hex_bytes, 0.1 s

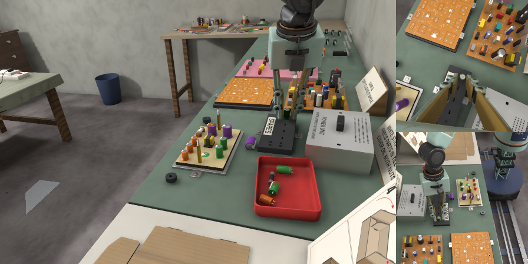R 230 368 766, 4 97 25, 99 -1 -13, 26. Camera 417, -4 48 88, 100 9 0

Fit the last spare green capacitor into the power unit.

8288027977F97E57A6D96
